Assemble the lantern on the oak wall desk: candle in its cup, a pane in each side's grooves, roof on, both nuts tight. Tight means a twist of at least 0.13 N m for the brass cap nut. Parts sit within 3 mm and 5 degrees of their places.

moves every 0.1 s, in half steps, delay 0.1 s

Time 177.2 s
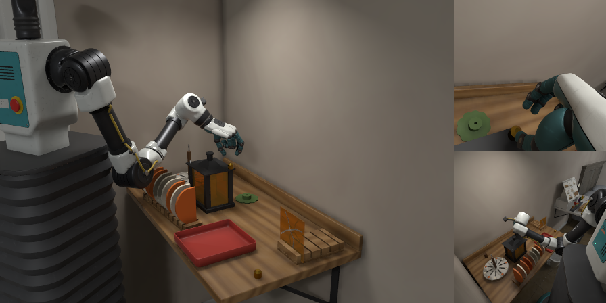C518 R503613607521596518596483480033t515523624i524571626m506571625r490540566l478540559e429611547

R496480498513502485500
R497486500507502490500
hold
R497496500501500499500
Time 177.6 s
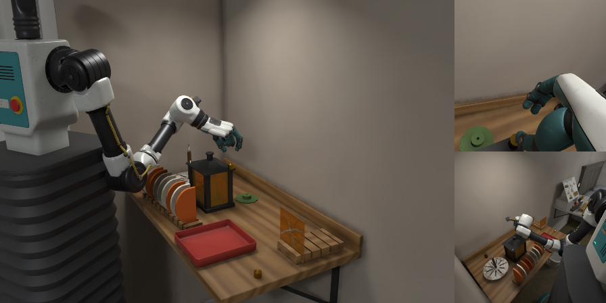C518 R503610606530592525594475477033t515523624i524571626m506571625r490540566l478540559e424612544

R497496500
hold
B499500499
B491499492
B477499479
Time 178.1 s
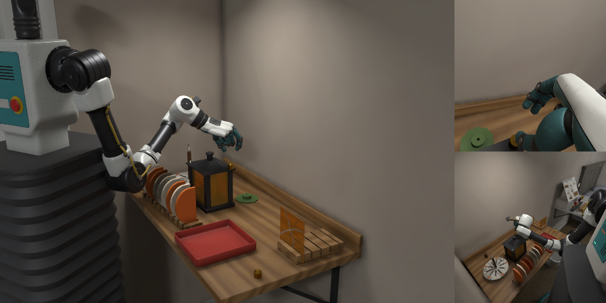C518 R503610606530592526594475476033t515523624i524571626m506571625r490540566l478540559e424612543

B462498466
B451498456
B448498453
B451498456
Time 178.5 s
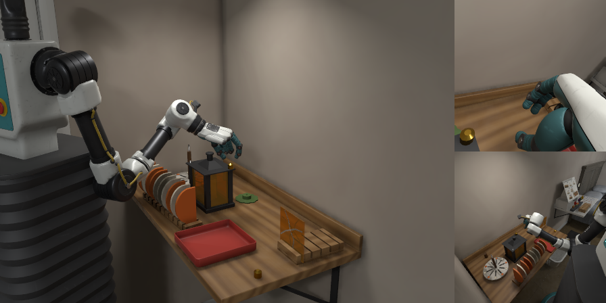C518 R501610574533592522591476466033t515523624i524571626m506571625r490540566l478540559e414613517

B461498465
B475499477
hold
hold
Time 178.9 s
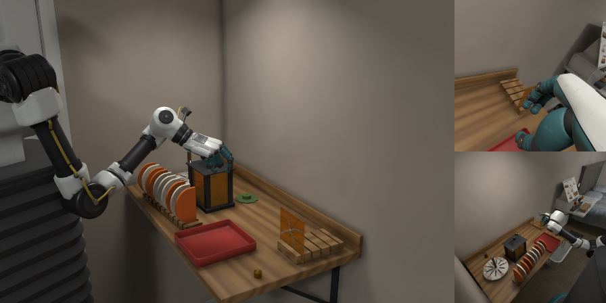C518 R496609548535592519587475458033t515523624i524571626m506571625r490540566l478540559e407612505

hold
hold
hold
hold
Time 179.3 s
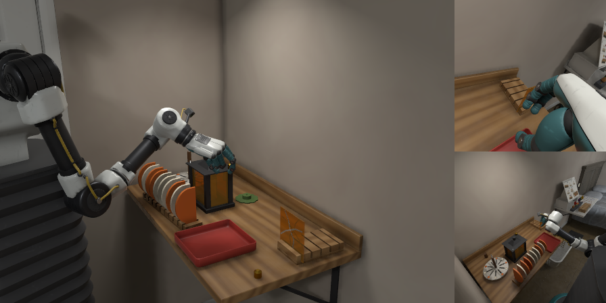C518 R498610551535592519587476458033t515523624i524571626m506571625r490540566l478540559e407612504

hold
hold
hold
hold
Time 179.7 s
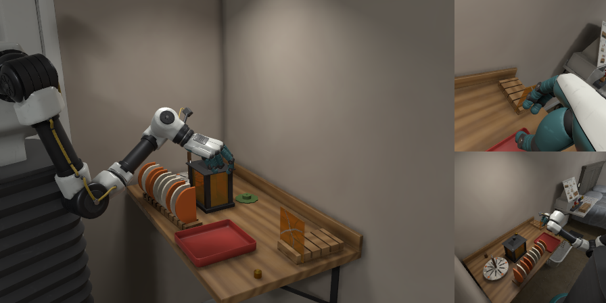C518 R497610549535592519587475458033t515523624i524571626m506571625r490540566l478540559e407612504

R505502485499500501500
R514506465499502501500
R524514441497504503500
R533522424494504503500
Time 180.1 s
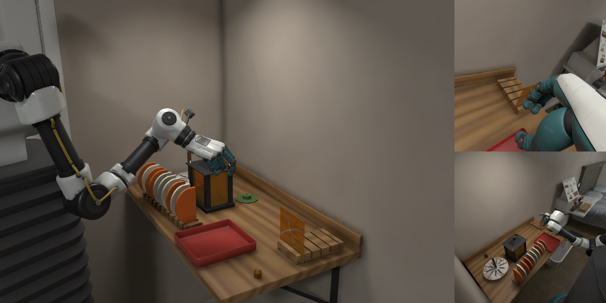C518 R498611546534592518587476458033t515523624i524571626m506571625r490540566l478540559e409612500

R538530412493506501500
R539534408492510497500
R538538406493512496500
R536542410493512496500
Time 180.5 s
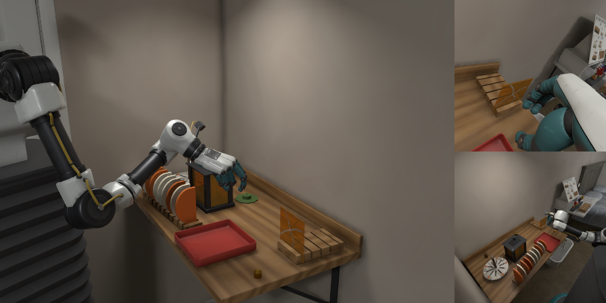C518 R506618528534593512585474455033t515523624i524571626m506571625r490540566l478540559e418608478

R538548412493512504500
R539552416494512514500
R537554426494510525500
R534556437494506534500
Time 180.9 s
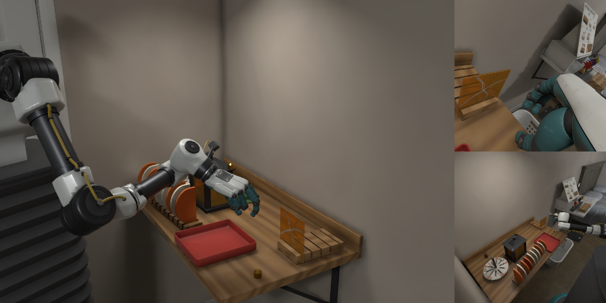C518 R516630507530595505582477448033t515523624i524571626m506571625r490540566l478540559e427597458

R528562448495506538500
R524570458496506537500
R516574474496504528500
R507570487498502516500
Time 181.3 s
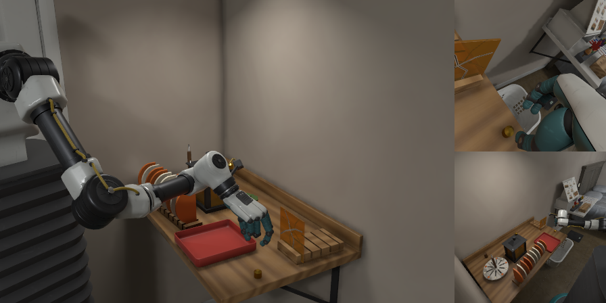C518 R520642497507600501584495446033t515523624i524571626m506571625r490540566l478540559e432594459

R500554497497500506500
R497534500
R497514503
R499502501
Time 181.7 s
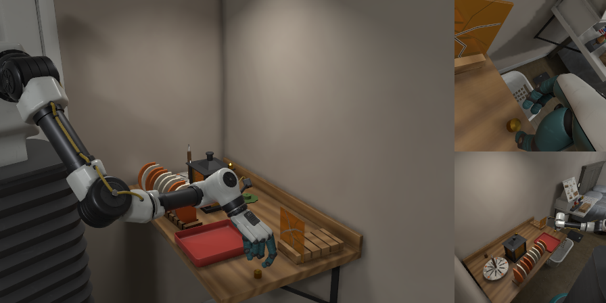C518 R521655495499600500583500445033t515523624i524571626m506571625r490540566l478540559e432598466

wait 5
R499496501
hold
hold
R499508501501500499500
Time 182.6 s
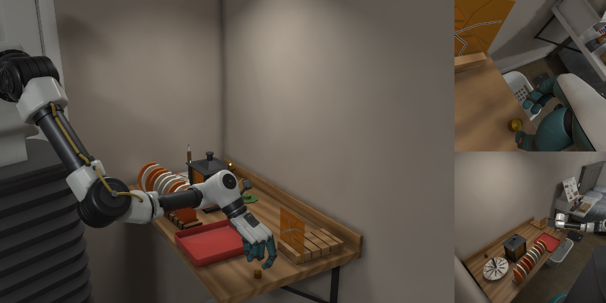C518 R521655495500600499584500445033t515523624i524571626m506571625r490540566l478540559e431598466

R499522499
R497528500
R499528501
R499524501
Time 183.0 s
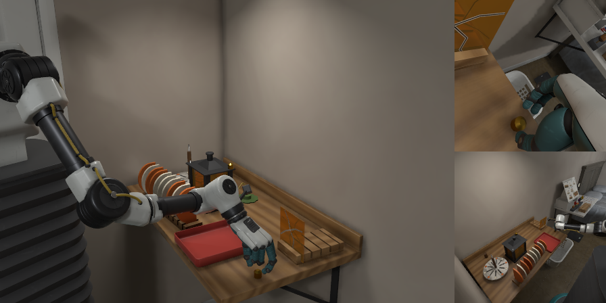C518 R521659495500600500583500445033t515523624i524571626m506571625r490540566l478540559e430599468

R497518500
R497508500500500500500
hold
hold
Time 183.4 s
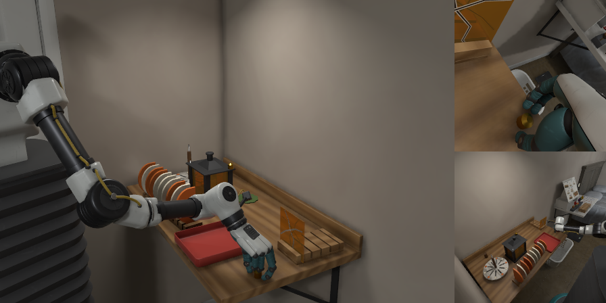C518 R521664495500600500584500445033t515523624i524571626m506571625r490540566l478540559e430601470

R499496501
hold
Rt500504500i500495500m500495500
hold
Rt500504500i500494500m500495500
Rt500504500i500494500m500495500
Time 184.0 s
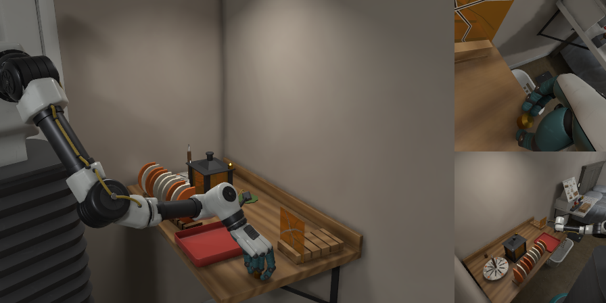C518 R521664495500600500584500445026t515526624i524566626m506567625r490540566l478540559e430601470

Rt500504500i500494500m500495500
Rt500504500i500494500m500495500
Rt500504500i500494500m500495500
Rt500501500i500498500m500499500
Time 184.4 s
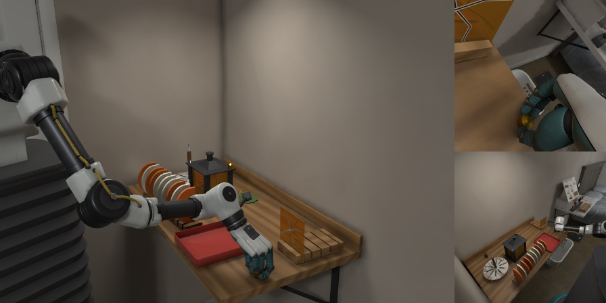C518 R521664495500600500584500445017t515529625i524560626m506561625r490540566l478540559e430601470

Rt500505499i499497499m500499499
Rt501510497i499496498m500497498r500500497l501500498
Rt501513496i499494497m500495497
Rm500495498l501500497
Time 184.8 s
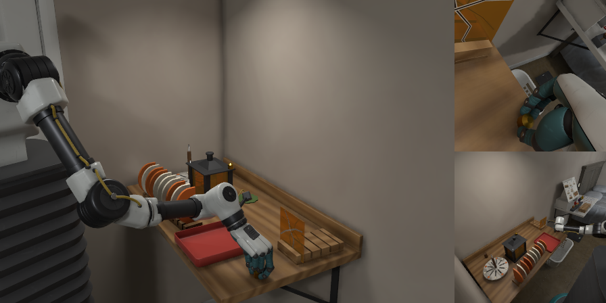C518 R521664495500600500584500445015t515530624i524559626m506561625r491540564l479540558e430601470

Ri499493498m500494498r500500497
Rl500500498
Rr499500497l500500498
Rt501509498m499495498r499500497l500500498
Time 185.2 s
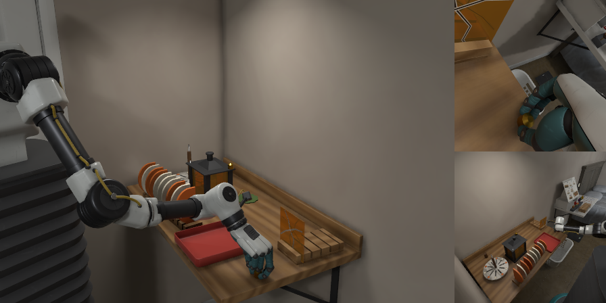C518 R521664495500600500584500445014t515531624i524559626m507560625r490540561l479540555e430601470

Rt501508498i498495498l500501498
Rm500496498r500501498l500501498
R499498501m500496499r500501498l500501498
hold
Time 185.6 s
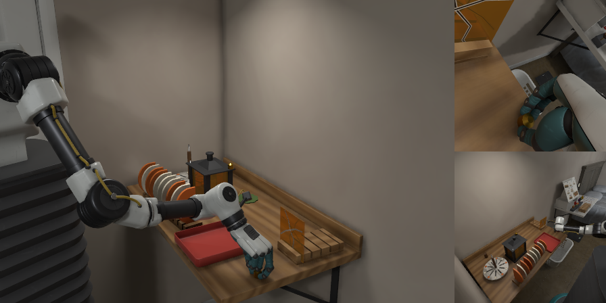C518 R521664495500600500584500445014t515531624i524559625m506560625r490541558l478541553e430601470

R499488501
R499472501r500502499l500501499
R492452500
R476436498
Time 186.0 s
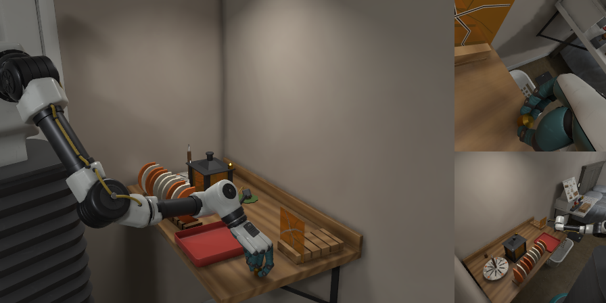C518 R521661495500600500583500445014t515531624i524559625m506560625r490542557l478542551e430600469

R458438499
R439452500t501510498i499494499m500495498
R436468500t501511497i499493498
R448482500t501512497
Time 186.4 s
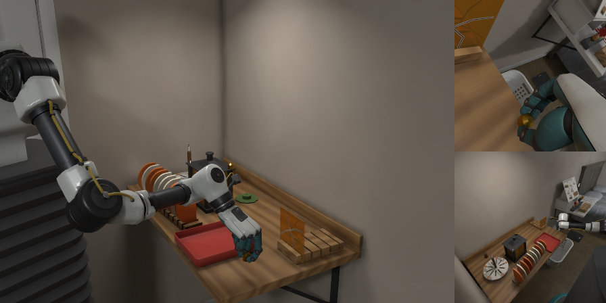C518 R512650495501600500584499445014t515531624i524559626m506560625r490543556l478542551e429596458

R467490501
hold
Rm500494497
hold
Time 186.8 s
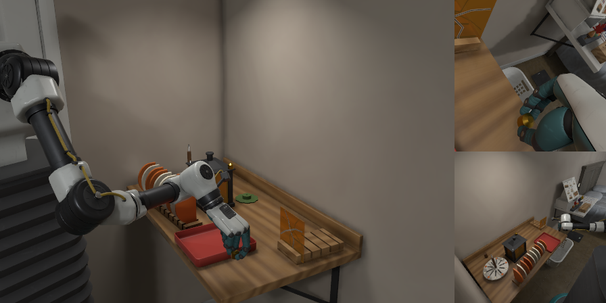C518 R506649495500600500583500445014t515531624i524559626m506560625r490543556l478542551e426594452

hold
Rt501508498i499495499m500497499r500501499 B500500501
B500500510
B500500527
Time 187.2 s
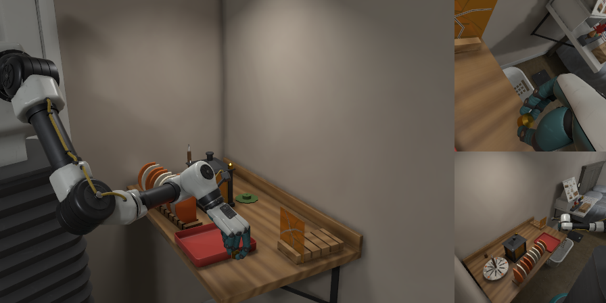C518 R506649495500600500584500445014t515531624i524559626m506560625r490543556l478542551e426594452

Ri499495498m500496498 B500500544
R500498503 B501500555
B501500560
B501500558
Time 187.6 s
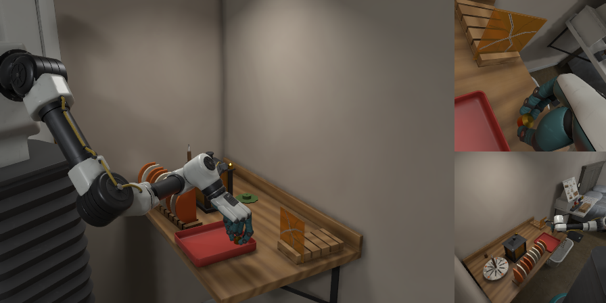C518 R508649517500600500591500458014t515531624i524559626m506560625r490543556l478542551e434594462

B501500550
B500501535
B500501517
hold
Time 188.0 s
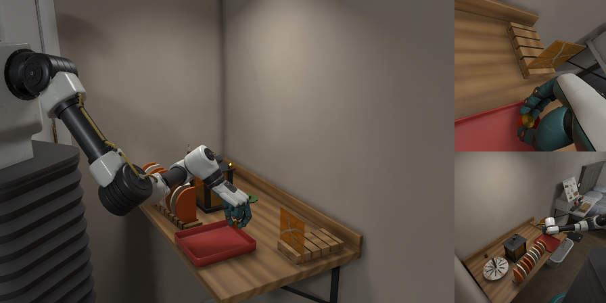C518 R507649539500600500595500470014t515531624i524559626m506560625r490543556l478542551e442594476

hold
hold
hold
hold
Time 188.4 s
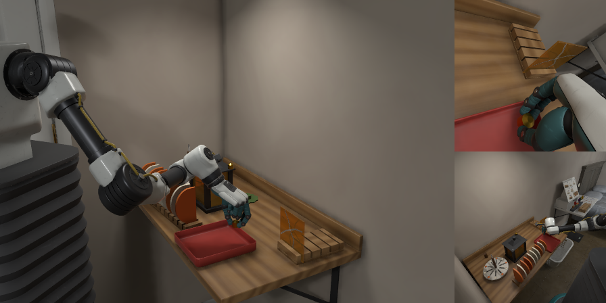C518 R507649538500600500595500470014t515531624i524559626m506560625r490543556l478542551e442594476

hold
R496480507500494500500
R491464514500484500500
R484450532500472500500
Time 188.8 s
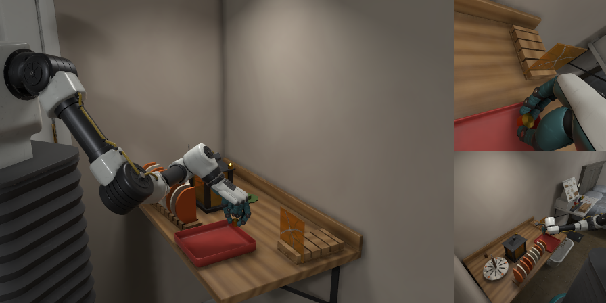C518 R507646539500600501596500473014t515531624i524559626m506560625r490543556l478542551e442594475

R473442550500462500500
R466440568500450500500
R460446577500440500500
R461454575500436500500
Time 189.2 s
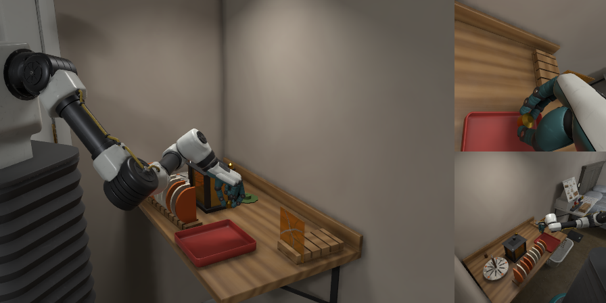C518 R501636550500600500600500503014t515531624i524559626m506560625r490543556l478542551e446590473

R464462570500434500500t502510497i499494498
R470468562500434500500t502511497m500495498
R472472557500434500500t502512497i498493498
R472474554501432501500
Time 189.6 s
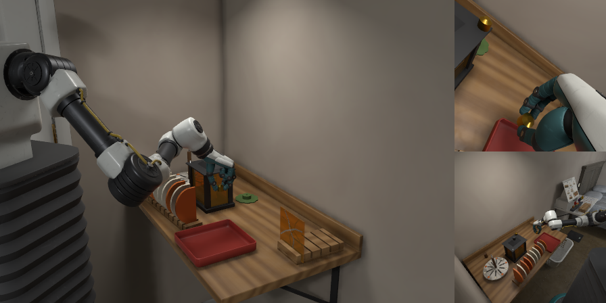C518 R494628564500600500587500549014t516531624i524559626m507560625r490543556l478542551e448588474

R473476553501432501500
R476478550501434501500
R475478552500434500500
R475478552500434500500
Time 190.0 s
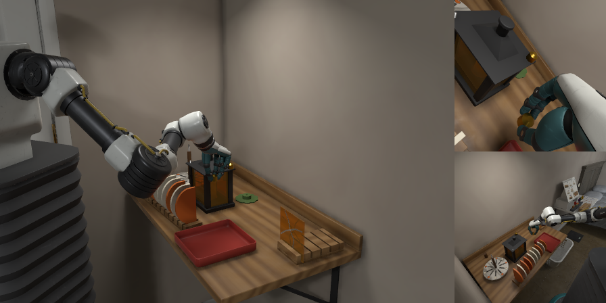C518 R489624574500600500554500584014t516531624i524559626m507560625r490543556l478542551e453583476

R475480549501434501500
R475482549501434501500
R475480552500432500500
R473480553500432500500
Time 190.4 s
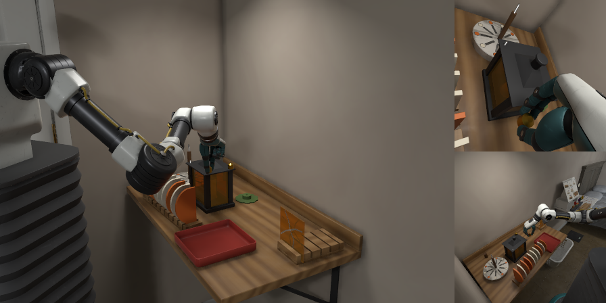C518 R484620585500600500509500600014t516531624i524559626m507560625r490543556l478542551e455585485

R470478556500432500500
R467478561500432500500
R464478567500432500500
R461478575500434500500
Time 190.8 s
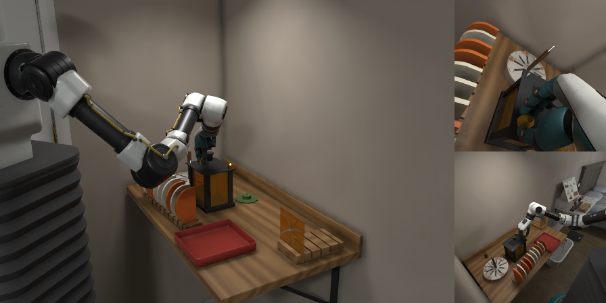C518 R478617597500600500461500592014t516531624i524559626m507560625r490543556l478542551e453591506

R457476582501434499500
R454476588501440499500
R454482588500448500500
R462500570500462500500
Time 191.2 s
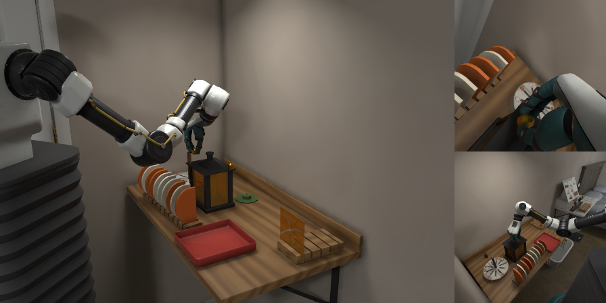C518 R470613614500600500425500566014t516531624i524559626m507560625r490543556l478542551e445589537

R472518546501476499500t500511497
R487526518501488499500
R494522503
R497512497t501509497
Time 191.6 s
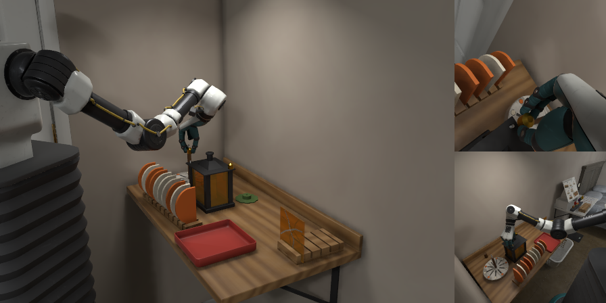C518 R465618623499600500415499553014t515531624i524559626m507560625r490543556l478542551e439583552

Rt501508498i499495498m499496499
hold
hold
Rr500500501
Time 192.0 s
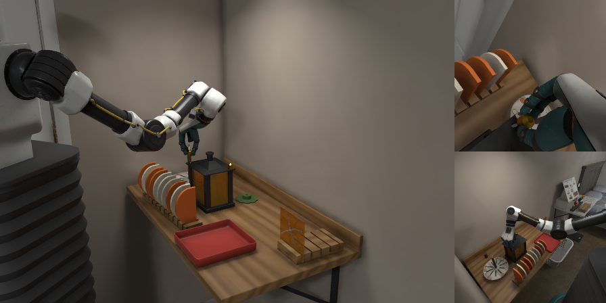C518 R465618623500600500415499553014t515531624i524559626m506560625r490543556l478542551e439583552

hold
hold
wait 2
R496500498
R497504497
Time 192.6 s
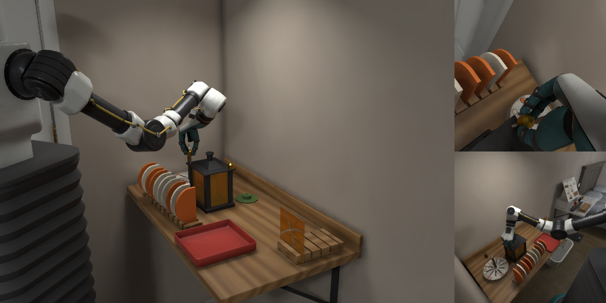C518 R465618623500600500416499554014t515531624i524559626m506560625r490543556l478542551e439583552

R496506496
R499506496
R499506496
R499506496
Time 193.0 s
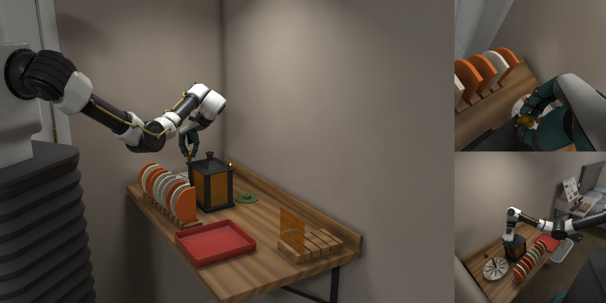C518 R465620622500600500416499553014t515531624i524559626m506560625r490543556l478542551e439584551

R497506497
R496506498
R496506498
R496504498
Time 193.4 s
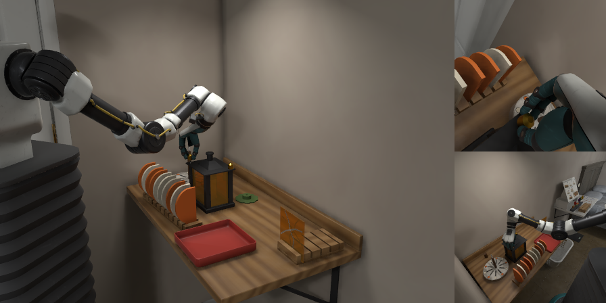C518 R465623622500600500416499554014t515531624i524559626m506560625r490543556l478542551e439585551

R497504500
R497504500
R497506497
R497506497
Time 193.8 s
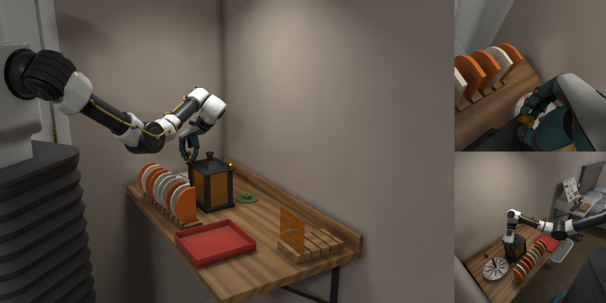C518 R465624622500600501416499553014t515531624i524559626m506560625r490543556l478542551e438585551

R497504497
hold
Rt500510498i499494499m501495498
Rt501511497i499494498r499500499
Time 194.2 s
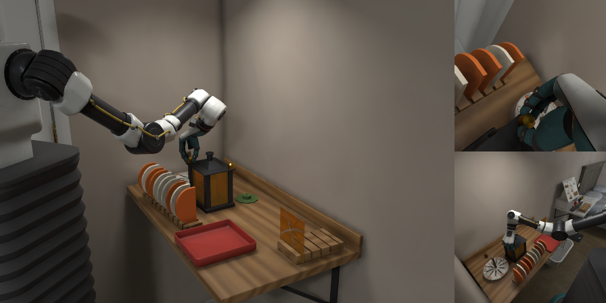C518 R465625622500600501416499553014t515531624i524559625m506560625r490543556l478542551e438585551

Rm500494497
R497496497
hold
Rt501511497
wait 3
R499494499499500499500
R499492499499502499500
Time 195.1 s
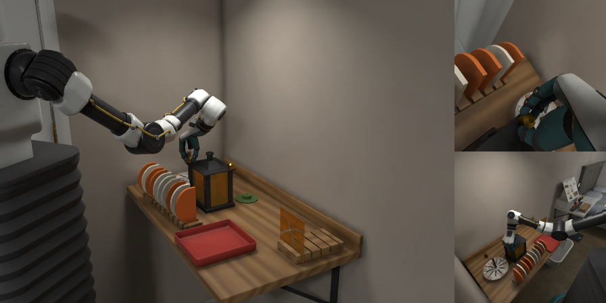C518 R465625622500600501416499554013t514531624i524558625m506560625r489543556l478542551e438585551

R499492499499508499500
R499492499500522500500
R499492499501554499500
R499492499500586497500
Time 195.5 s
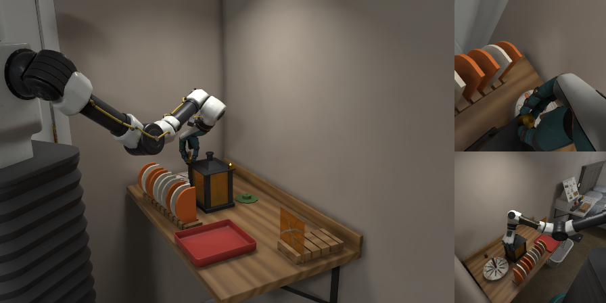C518 R465625622500600499420500559013t514531624i524558625m506560625r489543556l478542551e438586549

R499492499499602499500
R499492499500606500500
R499492499501606499500
R499492499501606499500
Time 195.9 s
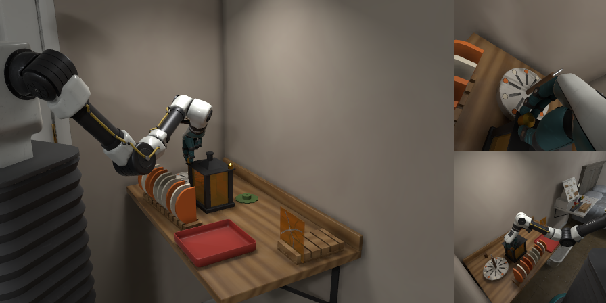C518 R465625622499600499474501596013t514532624i524559626m506561625r489543556l478542551e431599538

R499492499500604497500
R499492499500604497500
R499492499500606497500
R499492496499606499500
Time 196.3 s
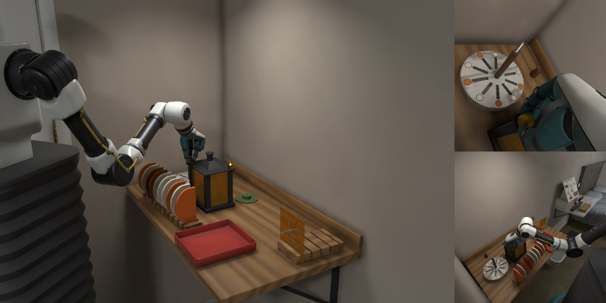C518 R465625622499600500555501583013t515532624i524559626m506561625r489543556l478542551e410605541

R499492496499604499500
R497492497499604499500t502510497i498492497
R497492497497604497500
R497492497499606499500
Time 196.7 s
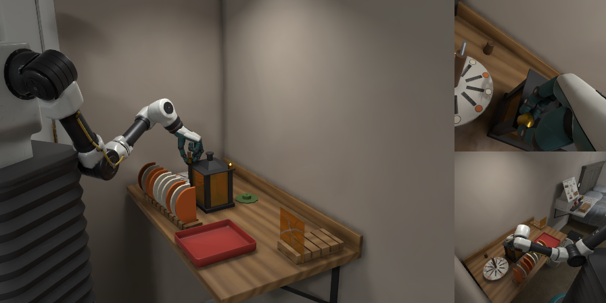C518 R465625622499600501597501524013t516532624i524560626m506560625r489543556l478542551e402600552

R497492497499606499500
R497492497499604499500
R497492497500604500500t499511497m500495498
R497492497500596500500
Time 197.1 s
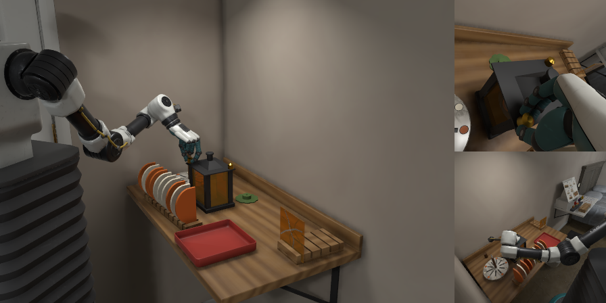C518 R465625622500600500591500459013t517531624i524559625m506559625r489543556l478542551e405591562

R497490497500564500500
R497490497500526500500
R496492496500506500500
hold
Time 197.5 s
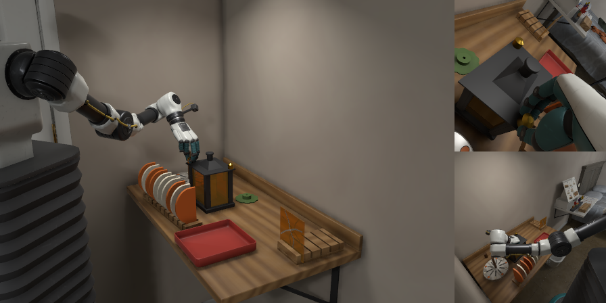C518 R465625622500600500562500422013t515531625i524559625m506559625r489543556l478542551e411579571

hold
R497490497500488500500t500507498i499496499m500498499
R497490497500472500500t500501500i500499500m500499500
R496490498501440501500t500498500i500502500m500502500
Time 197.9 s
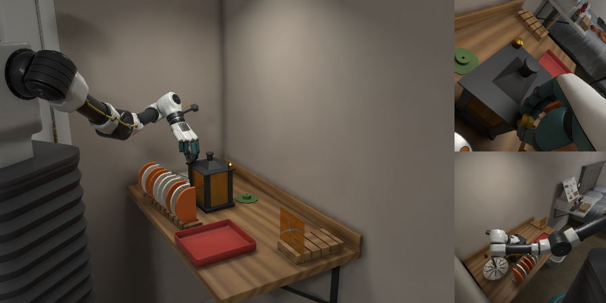C518 R465625622500600500566500425014t516530625i524559625m506559625r489543556l478542551e410581570

R496492498501410501500t499497500i500504500m500504500
R496496498500398500500t499496499i500504499m500505499
R497498500501394499500
R497498500501396499500t500499500m500502500
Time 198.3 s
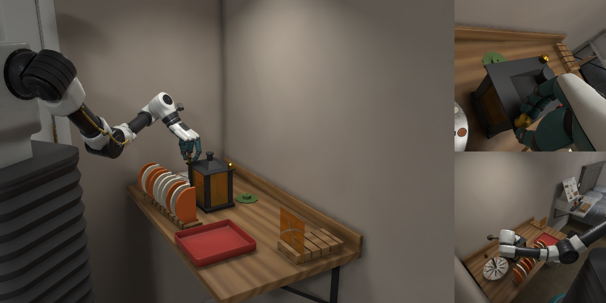C518 R465624622499600500595501468021t516527625i524563625m506563625r489543556l478542551e404592561

R499498499501396499500t500501500i500502500m500501500r500499501l500499501
R499498499501396499500r500500503l500500503
R499498499501394499500t499502500r500499504l500499504
R497498500500396500500m500501500r501497505l502497504
